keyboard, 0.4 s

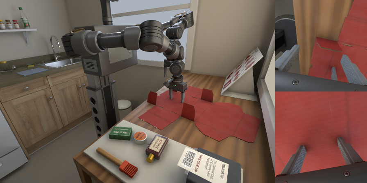R 225 415 770, 6 100 6, -70 0 71, 70. L 224 321 931, -2 100 -3, 70 0 -72, 90. Base. Camera 431, -2 42 91, 100 5 0

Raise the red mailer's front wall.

R> d20 r13 s20
